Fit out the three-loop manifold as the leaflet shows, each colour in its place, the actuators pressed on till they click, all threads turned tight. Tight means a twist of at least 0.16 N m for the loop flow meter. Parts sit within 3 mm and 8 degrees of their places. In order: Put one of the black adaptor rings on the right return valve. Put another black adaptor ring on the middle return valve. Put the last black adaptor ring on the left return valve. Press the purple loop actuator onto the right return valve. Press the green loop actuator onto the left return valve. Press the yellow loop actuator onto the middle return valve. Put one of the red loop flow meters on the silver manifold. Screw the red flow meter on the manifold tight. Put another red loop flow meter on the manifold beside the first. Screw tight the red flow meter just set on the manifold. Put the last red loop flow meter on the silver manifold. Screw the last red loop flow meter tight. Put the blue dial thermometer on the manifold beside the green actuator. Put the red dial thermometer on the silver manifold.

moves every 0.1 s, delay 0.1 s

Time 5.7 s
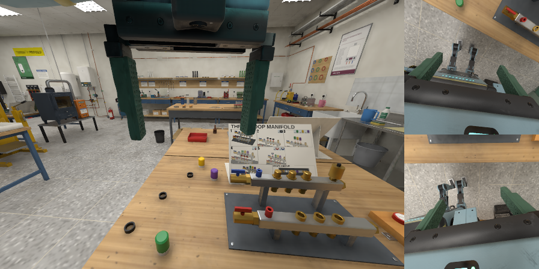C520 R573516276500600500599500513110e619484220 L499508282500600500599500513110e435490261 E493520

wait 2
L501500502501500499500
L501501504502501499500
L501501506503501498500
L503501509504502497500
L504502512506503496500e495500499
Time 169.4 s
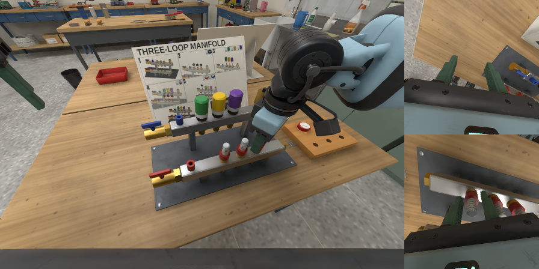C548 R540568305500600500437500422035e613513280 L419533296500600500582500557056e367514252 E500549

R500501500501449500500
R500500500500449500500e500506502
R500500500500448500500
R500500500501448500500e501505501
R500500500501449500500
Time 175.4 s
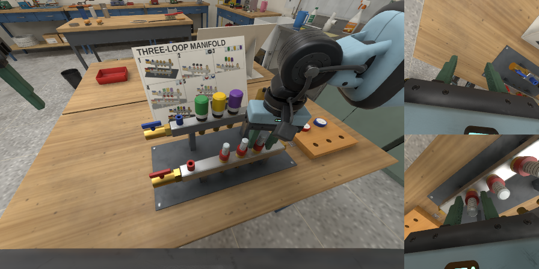C548 R540569305500600500400500499035e612509279 L419533296500600500582500557056e367514252 E500549

R500500500501449500500e501507502
R500500500500449500500
R500500500500448500500e500506502
R500501500501448500500
R500500500501449500500
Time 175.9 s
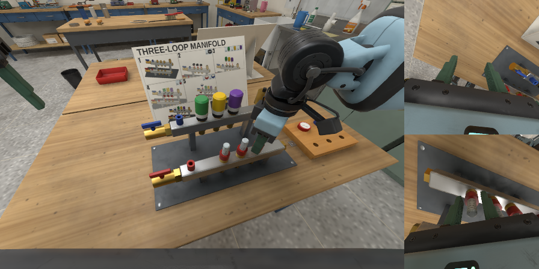C548 R540569305500600500445500416035e613513280 L419533296500600500582500557056e367514252 E500549

R500500500500449500500e500506502
R500500500500449500500
R500500500500448500500
R500500500501449501500e502505500
R500500500501448501500
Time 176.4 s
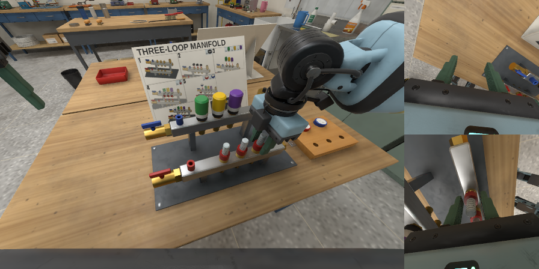C548 R540569305500600500539500408035e613517281 L419533296500600500582500557056e367514252 E500549

R500500500501449500500
R500500500500449500500
R500500500500449500500e498504502
R500500500501448500500
R500500500501460500500
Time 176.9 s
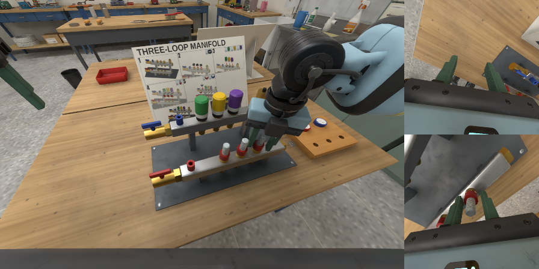C548 R540569305500600500598500481035e614521282 L419533296500600500582500557056e367514252 E500549

R500501500500482500500
R500500500500496500500
hold
hold
R500500500500500500483
hold
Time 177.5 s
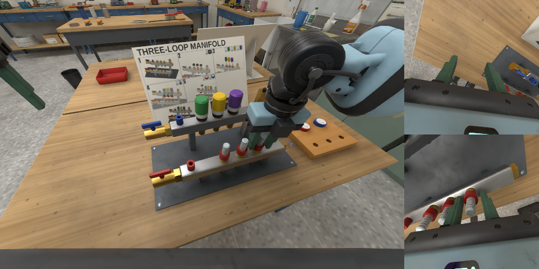C548 R540569305500600500600500508035e614522282 L419533296500600500582500557056e367514252 E500549

hold
hold
R501500500500512500500
R501500500499534499500e499493499
R501500500499548499500
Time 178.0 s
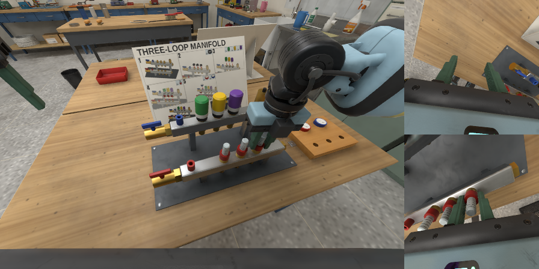C548 R540569305499600500600501501025e614522282 L419533296500600500582500557056e367514252 E500549

R501500500499553500500
R501500500499553500500e500493498
R501500500499553499500
R501500500499553499500
R501500500499554499500e500491498
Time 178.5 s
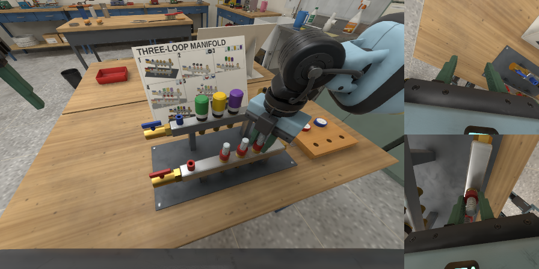C548 R540569305500600501559501419025e614518281 L419533296500600500582500557056e367514252 E500549

R502500500499553500500
R502500500498553500500
R502500499498554500500e499492498
R502500499499553499500
R501500499498554499500
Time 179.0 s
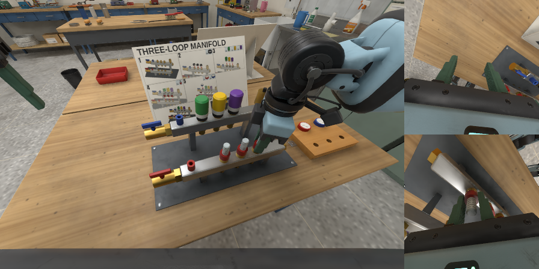C548 R540569305499600501463501407025e614515280 L419533296500600500582500557056e367514252 E500549

R501500499498553500500e499493498
R501500499498553500500
R501500499499553500500e499490497
R501500498499553500500
R501500498499554500500
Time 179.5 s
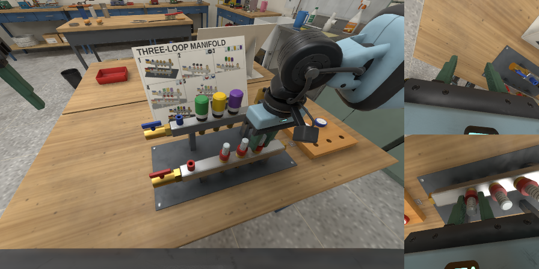C548 R540569305500600501402500480025e613510279 L419533296500600500582500557056e367514252 E500549

R501500498498553500500e499492497
R500500498498553501500
R500500498499553500500
R500500499499554500500e497489497
R501500500499542500500
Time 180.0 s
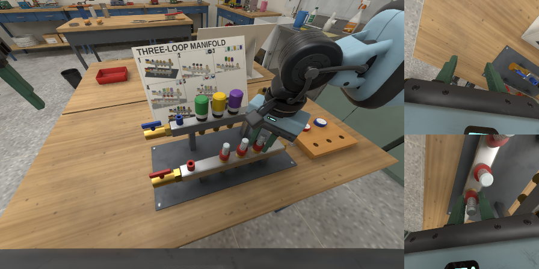C548 R540569305500600500430500572026e612506278 L419533296500600500582500557056e367514252 E500549

R501500500500521500500
hold
hold
hold
R501500500500501500514
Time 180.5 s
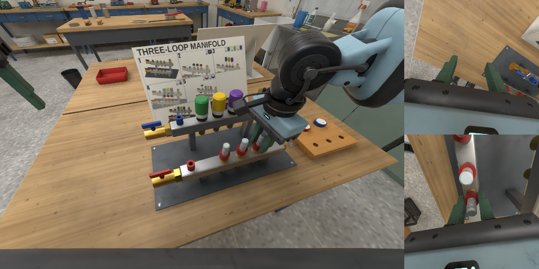C548 R540569305500600500461500592025e611504277 L419533296500600500582500557056e367514252 E500549

hold
hold
R500500500500501500500
R500493500
R500481500
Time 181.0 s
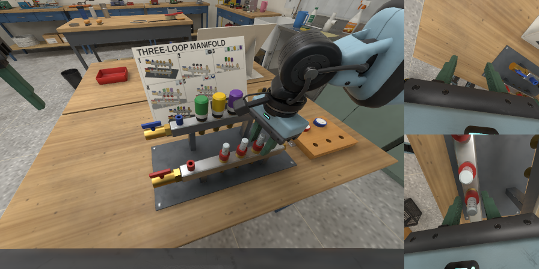C548 R540569305500600500462500593039e611504277 L419533296500600500582500557056e367514252 E500549

R504471502500489500500
R512468507500468500500
R522475512500456500500
R532491518500454500500
R538504521501455500500
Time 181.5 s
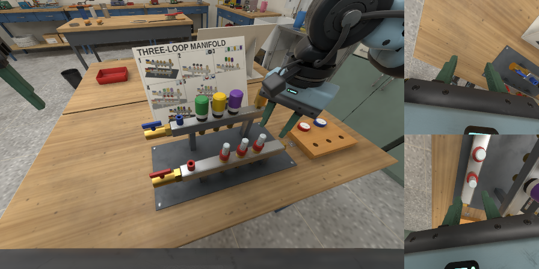C548 R547555309500600500423500564039e615503274 L419533296500600500582500557056e367514252 E500549

R539509521501456500500
R539510521501456499500
R538511521501456499500e514514491
R537511520501457500500
R537511520501457500500
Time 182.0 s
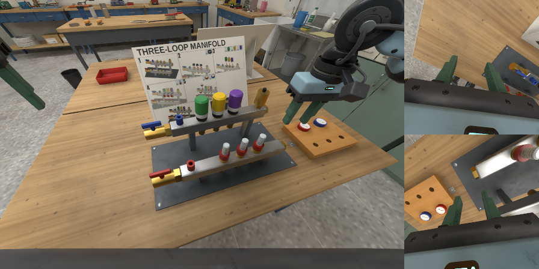C548 R569560320500600500401500486039e624513269 L419533296500600500582500557056e367514252 E500549

R537511520501458499500
R537511520501458499500
R536510520500458500500e504506497
R537511520500457500500
R536511520501457499500
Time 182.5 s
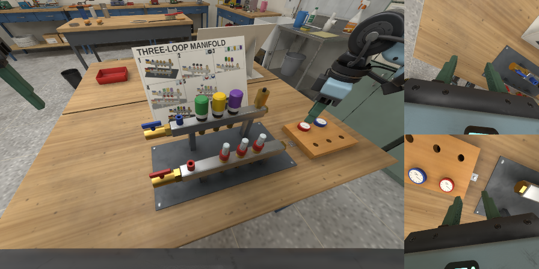C548 R589566332499600499442499419039e629520267 L419533296500600500582500557056e367514252 E500549

R535511519501459499500
R536510519501459500500
R535511519501459500500
R534512519501459499500
R532512518500461499500
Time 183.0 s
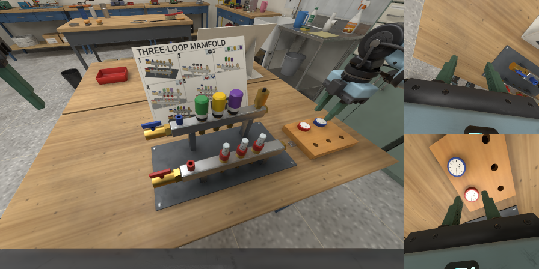C548 R609572342499600500516500401039e629525268 L419533296500600500582500557056e367514252 E500549

R527512515500475499500
R520512511501490499500
R510508506e498500503
R503503501500500500500
R500500500
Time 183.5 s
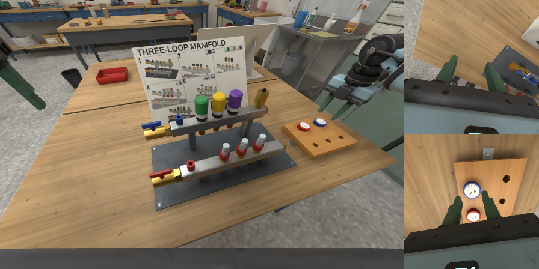C548 R619578348500600500545500411039e626528272 L419533296500600500582500557056e367514252 E500549

hold
R500501500500500500518
R500510500
R501521499
R501525499
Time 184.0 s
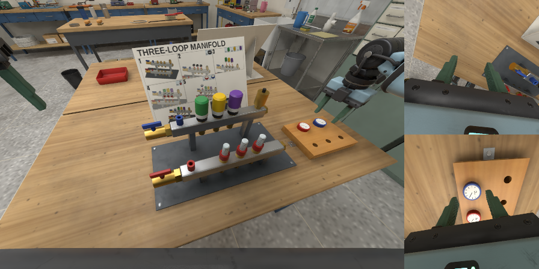C548 R619581348500600500545500411057e626528272 L419533296500600500582500557056e367514252 E500549

R501522500
R500513500
hold
hold
R500500500500500500460
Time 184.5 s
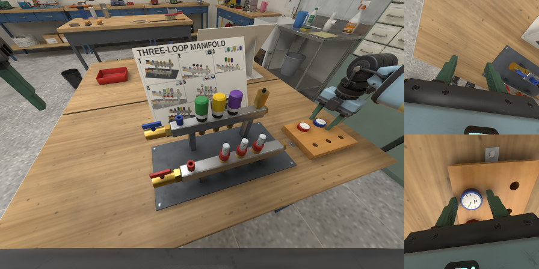C548 R620589348500600500545500411057e627532271 L419533296500600500582500557056e367514252 E500549

R500500500500500500460
R500500500500500500460
R500500500500500500460
R500499500
R500488500
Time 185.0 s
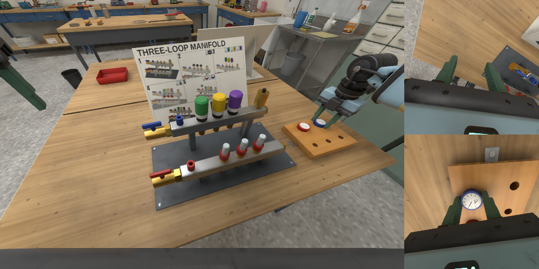C548 R620589348500600500545500411040e627532271 L419533296500600500582500557056e367514252 E500549

R499474500
R492463497
R482457494
R471459489e500481496
R461466486e500482495
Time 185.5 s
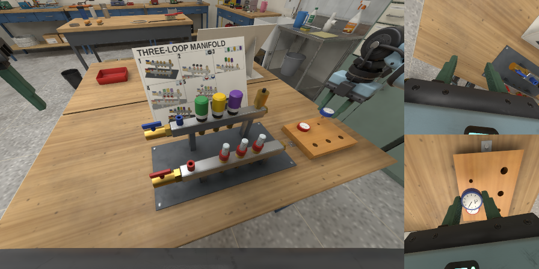C548 R614571346500600500545500411040e627526271 L419533296500600500582500557056e367514252 E500549

R456473483
R453478483
R453481483
R452481482
R452481482
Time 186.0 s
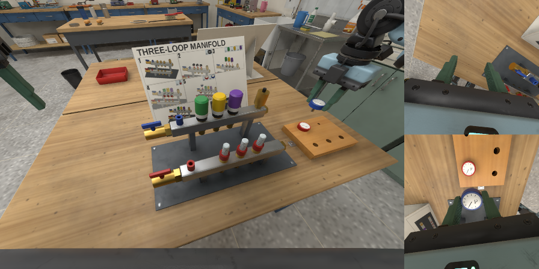C548 R590557337501600500545500411040e626519270 L419533296500600500582500557056e367514252 E500549

R452481482e488487508
R451481482e485484509
R451481482e483484510
R452481482e481485511
R453481482500500501500e479484511
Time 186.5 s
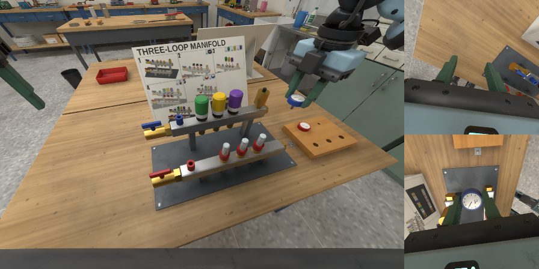C548 R563547326501600500545500411040e618511275 L419533296500600500582500557056e367514252 E500549

R452482482
R452481483
R451483484
R450483485
R449486488e462483511
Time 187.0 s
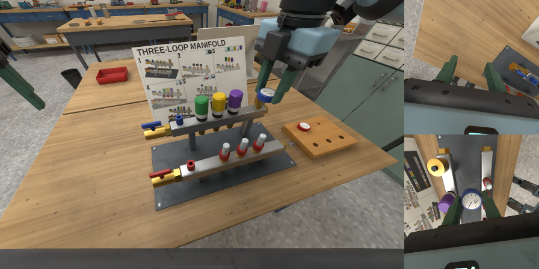C548 R536537317501600501545500411040e604503281 L419533296500600500582500557056e367514252 E500549

R448488491e459483509
R447492496499500501500
R447496500
R447502506
R449508512
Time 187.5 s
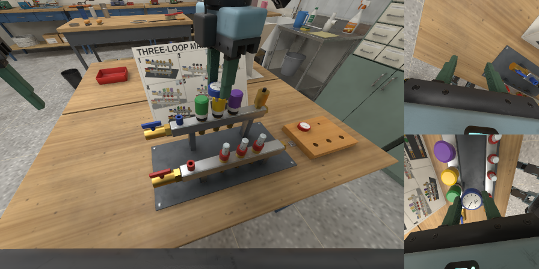C548 R507532314500600499545499411040e580496287 L419533296500600500582500557056e367514252 E500549

R453517514
R459524514
R473527510e475510504
R487525505
R497515502
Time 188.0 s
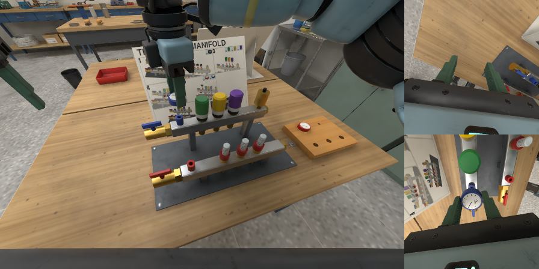C548 R486543320500600500545499411040e557501291 L419533296500600500582500557056e367514252 E500549

hold
hold
R500500500
hold
R501502499
R501505497
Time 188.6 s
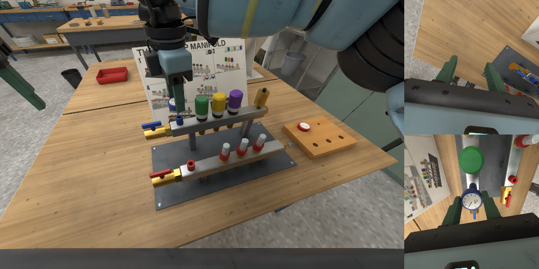C548 R486546321500600500545500411040e557502292 L419533296500600500582500557056e367514252 E500549

R501507498
R500508499
R500510500
R500512500
R500511500
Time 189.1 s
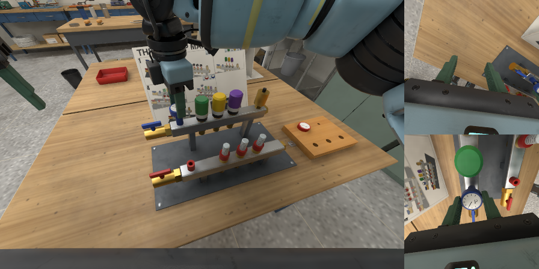C548 R486551320500600500545500411040e558504293 L419533296500600500582500557056e367514252 E500549

R500509500
R500507500
R500505500
hold
hold
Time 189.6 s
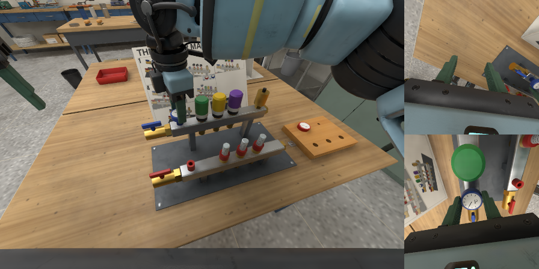C548 R486555320500600500545500411040e558506294 L419533296500600500582500557056e367514252 E500549

R500501500500500500518
hold
hold
hold
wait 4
R501494500
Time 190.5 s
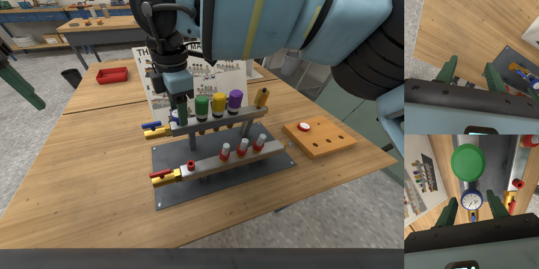C548 R486555320500600500545500411058e558506294 L419533296500600500582500557056e367514252 E500549

R501482500
R507471503
R521466507
R535469512
R544479515
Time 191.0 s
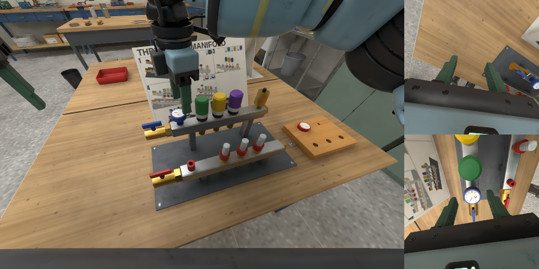C548 R491544321500600500545500411058e561502292 L419533296500600500582500557056e367514252 E500549

R549488517
R551493518e535498495
R551495518
R550496517
R551497517
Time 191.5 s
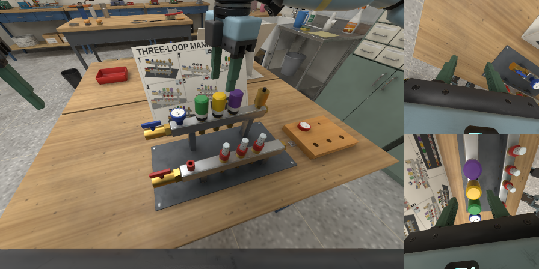C548 R517536330499600500545500411058e580500289 L419533296500600500582500557056e367514252 E500549

R551500516501500499500
R552503515
R552507513
R551511512e529508490
R550516510e528509490
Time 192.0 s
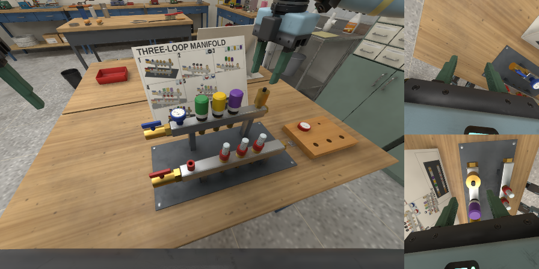C548 R545537339500600500545501411058e597504286 L419532296500600500582500557056e367514252 E500549

R548519508e527512490
R547525506e527515489
R545529503
R543532501
R541534500
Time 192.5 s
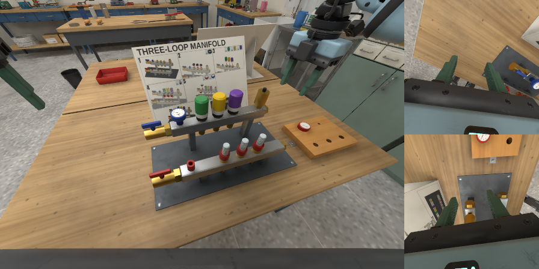C548 R572549343500600500545500411058e613511279 L419533296500600500582500557056e367514252 E500549

R539536499
R538537498
R537538498
R532534499
R523527499
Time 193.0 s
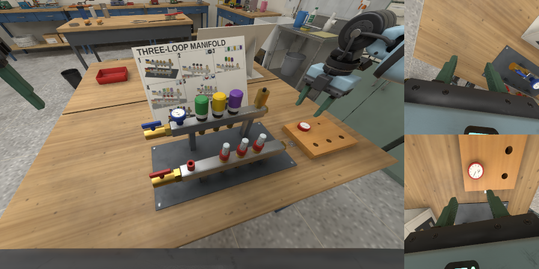C548 R593569342500600500545500411058e625522272 L419533296500600500582500557056e367514252 E500549

R513517499
R505508500
hold
hold
R500511500e500500499
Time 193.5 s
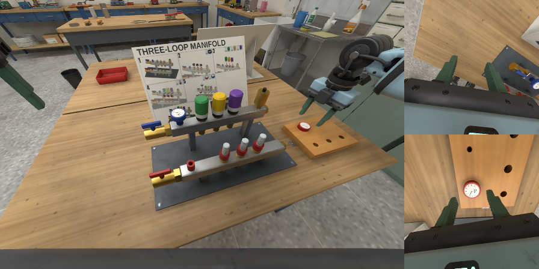C548 R600577342500600500545500411058e627526270 L419533296500600500582500557056e367514252 E500549

R501523499
R501525499
R500521500
R500512500
R500504500
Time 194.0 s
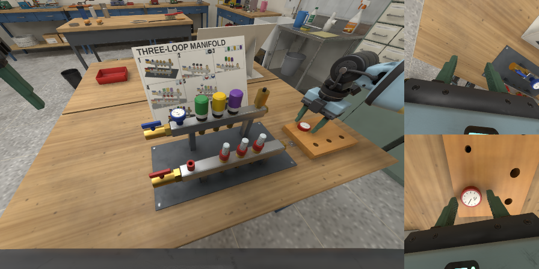C548 R600587342500600500545500411058e628529270 L419533296500600500582500557056e367514252 E500549

hold
hold
R500500500500500500460
R500500500500500500460
R500500500500500500460
R500500500500500500460
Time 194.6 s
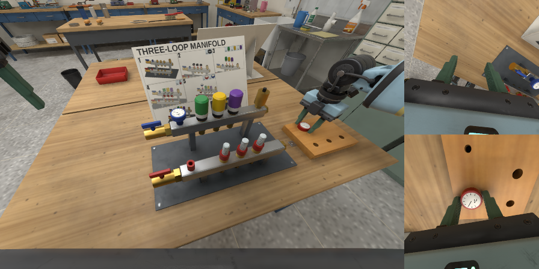C548 R600588342500600500545500411041e628529270 L419533296500600500582500557056e367514252 E500549

R500500500500500500490
R500500500500500500490
R500493500500500500490
R500481500
R493469497
R482463492
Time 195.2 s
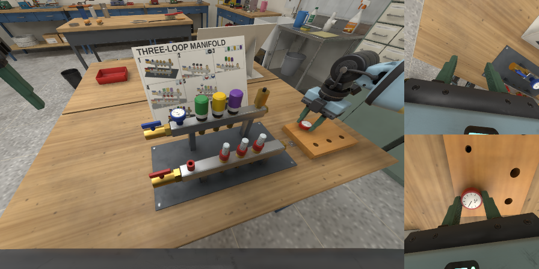C548 R600584342500600500545500411040e628528270 L419533296500600500582500557056e367514252 E500549

R471463487
R464466483e495483502
R460470481e494482502
R459473481
R458473480
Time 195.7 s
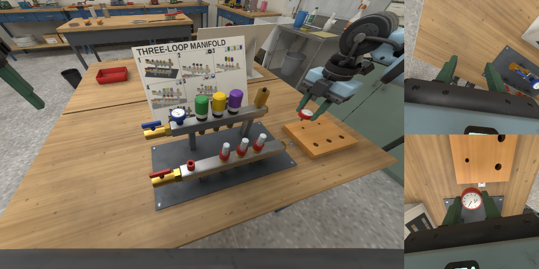C548 R585565334500600501545500411040e626520270 L419533296500600500582500557056e367514252 E500549

R458474480
R457475479
R456477479
R455481479e481482510
R454483479e478481511
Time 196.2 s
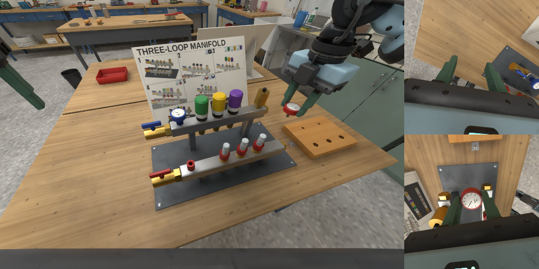C548 R561551323500600501545500411040e619512274 L419533296500600500582500557056e367514252 E500549

R454486478e476484512
R453489477499500501500e474485512
R453493477
R452496477
R452500477
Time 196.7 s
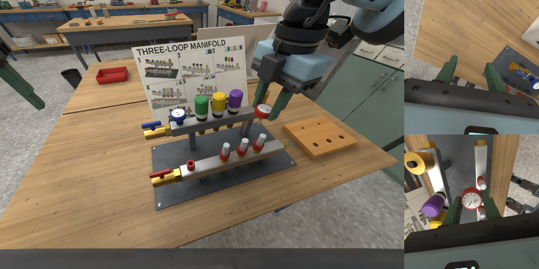C548 R535544311500600500545500411040e605503281 L419533296500600500582500557056e367514252 E500549

R451502477
R452505477e462489510
R453507478e461490508
R455512478e461495508
R458519480e461501509
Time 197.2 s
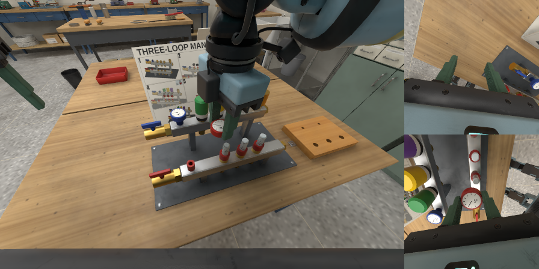C548 R509546298500600500545500411040e585497287 L419533296500600500582500557056e367514252 E500549

R468523485e470505508
R482523491e483507506
R493517496e494507504
R499507499e499504502
hold
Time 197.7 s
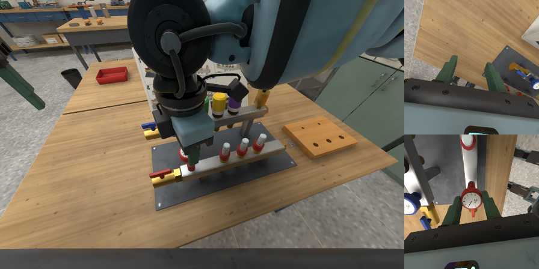C548 R494557291500600500545500411040e571499291 L419533296500600500582500557056e367514252 E500549

R500500500
hold
hold
R501503501
R502506501
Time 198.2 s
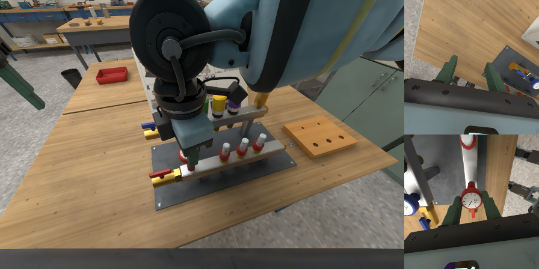C548 R494558291500600500545500411040e571500291 L419533296500600500582500557056e367514252 E500549

R502508501
R501509500
R500511500
R499511500
R500511500
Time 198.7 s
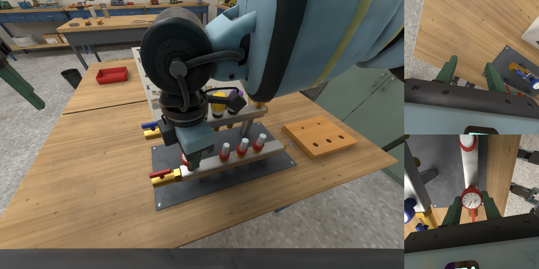C548 R495562291500600500545500411040e572502292 L419533296500600500582500557056e367514252 E500549

R500510500
R500507500
R500504500
hold
hold
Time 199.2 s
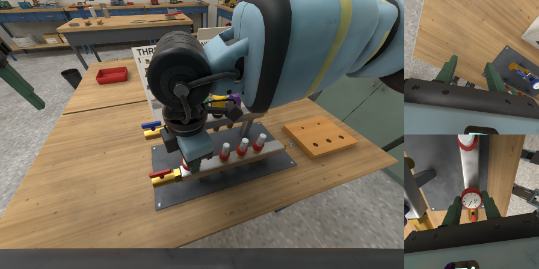C548 R495567291500600500545500411040e571504293 L419533296500600500582500557056e367514252 E500549

R500500500499500500518
hold
R500500500500500500500
hold
hold
